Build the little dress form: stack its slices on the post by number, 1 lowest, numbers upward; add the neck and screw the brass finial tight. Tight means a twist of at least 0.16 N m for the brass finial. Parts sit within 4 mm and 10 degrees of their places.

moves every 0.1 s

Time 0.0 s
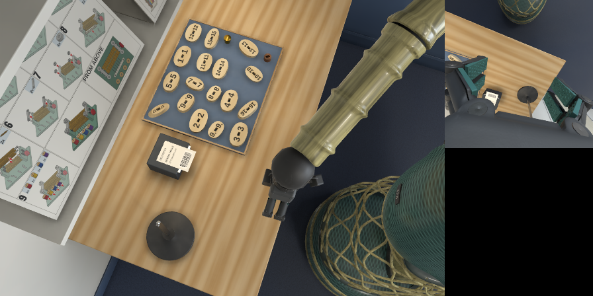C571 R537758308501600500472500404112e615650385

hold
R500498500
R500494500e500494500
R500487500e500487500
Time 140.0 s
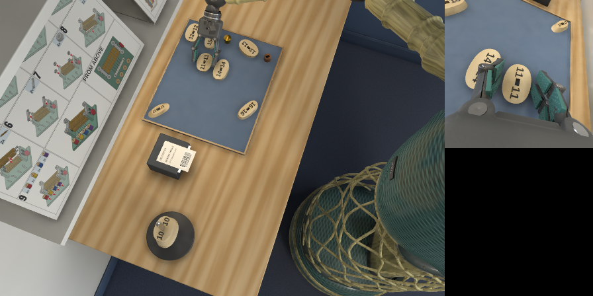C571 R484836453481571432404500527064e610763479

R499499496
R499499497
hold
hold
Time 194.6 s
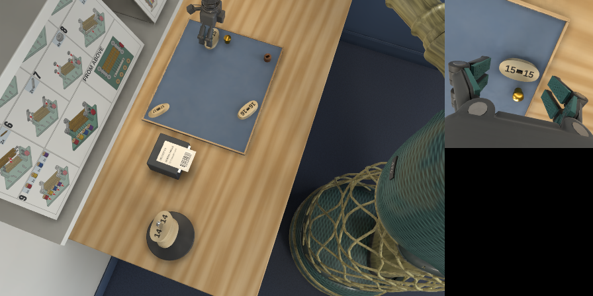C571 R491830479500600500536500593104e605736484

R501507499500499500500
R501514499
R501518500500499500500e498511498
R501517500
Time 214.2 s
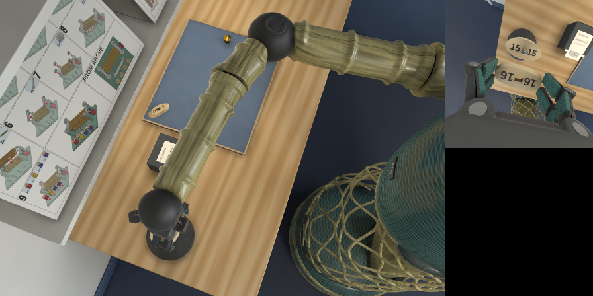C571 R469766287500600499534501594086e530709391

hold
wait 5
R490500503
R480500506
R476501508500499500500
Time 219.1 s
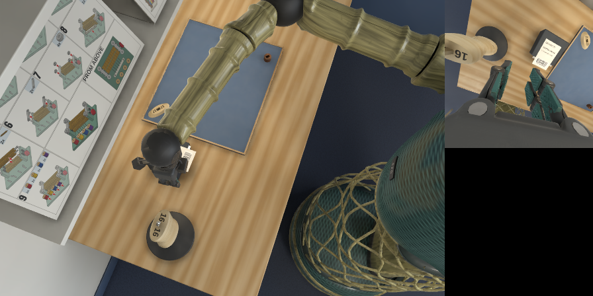C571 R467776327500600501517499599038e539713420

R493528545501487500500e512517526
R491525545502487500500e511515522
R489525545502487500500
R486524545502488500500
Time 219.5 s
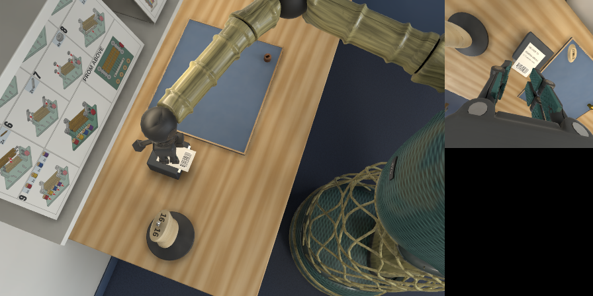C571 R462787347500600503498497600038e544719431

R485523545502488500500
R485524545501488500500
R485524545501488501500
R485525544502488501500
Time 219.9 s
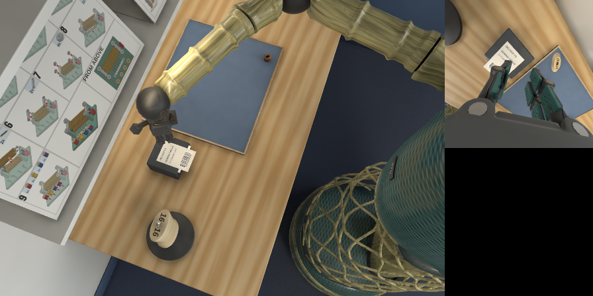C571 R456797366499600505480495598038e549723437

R485526543502488501500e507514510
R486528542502489501500e508515510
R487530541501489501500e506514508
R487531540501489501500e505514506
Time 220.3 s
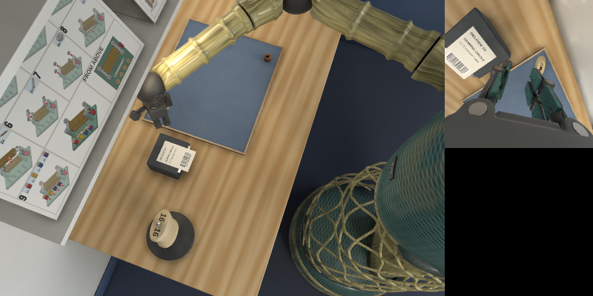C571 R450810384498600506463494593038e552729441

R487534538501490501500e505519504
R488532535501490501500
R490529531501491501500
R492522524501494501500
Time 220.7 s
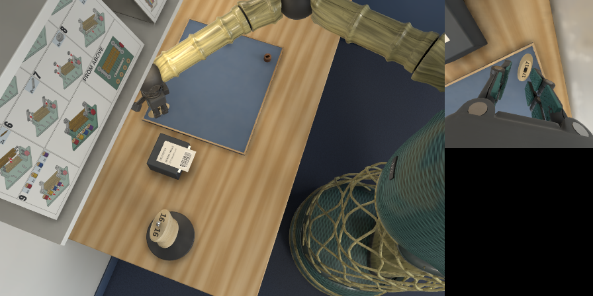C571 R445823399497600507451493587038e554736442

R494516516501496501500
R496510509501497501500
R497506506501498501500
R498503504
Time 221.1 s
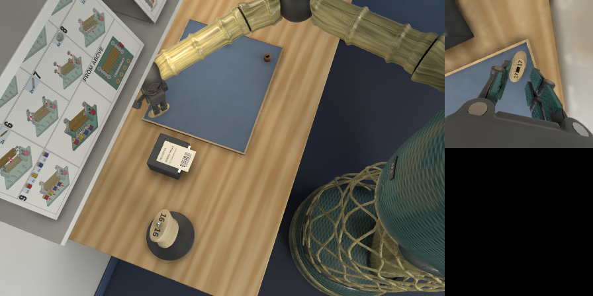C571 R443827403496600507447491585038e554739442

R499503503500499500500
hold
R500501501
hold
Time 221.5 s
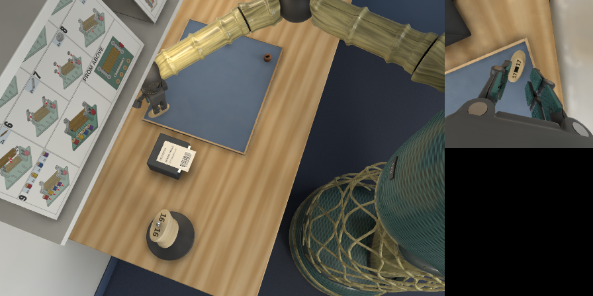C571 R443828404496600507447492584038e554739442

hold
hold
R501510498
R502521497
R502525498500499500500
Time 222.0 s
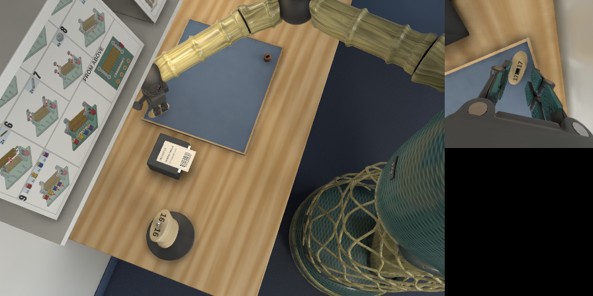C571 R443833404496600507447492584038e553741441

R501520500500498501500
R500511500500494501500
R500504500500490500500
R499500500501487500500
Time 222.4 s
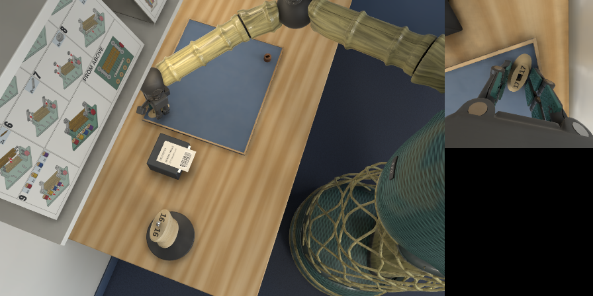C571 R443838404495600507440492579038e554744440

R499500500501486500500
R500499500500486500500
R500499501500487500500
R499500501500487500500
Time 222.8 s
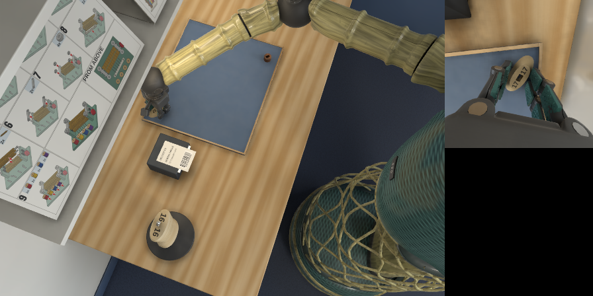C571 R443838404493600506425491565039e554743441

R499500500500486500500
R500500500500486500500
R500500500500487500500e502504502
R499500500500487500500
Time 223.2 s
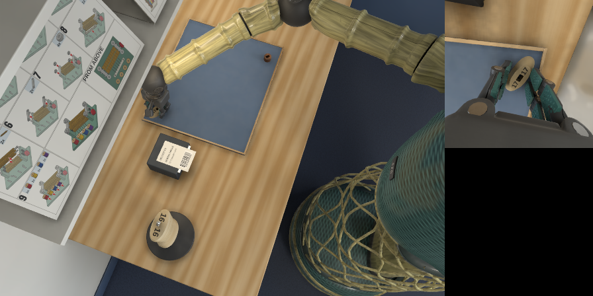C571 R443838404492600504413491548039e555744442

R499501500500487500500
R495500501500490500500
R492501503500494500500
R491501503500497500500
